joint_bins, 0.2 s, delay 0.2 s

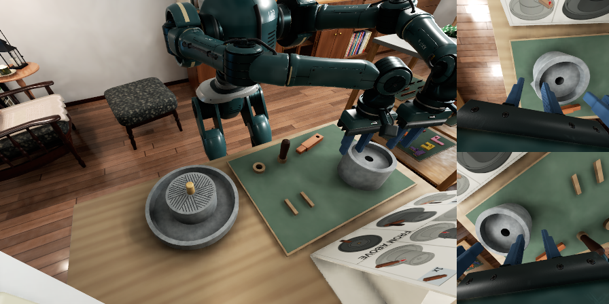R joints 93 -8 -92 47 -84 88 -108, 541 80 127, 0 4 -100, -29 -95 -4, 35. L joints 102 29 -110 65 -73 82 -164, 582 215 126, -2 -2 -100, -29 -96 3, 36. Torso joints 347. Base. Camera 780 -402 535, -65 30 -70, 43 90 -2

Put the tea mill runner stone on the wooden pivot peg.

128 128 128 127 128 128 128 82 128 128 128 128 128 128 128 83 128 128 128 128
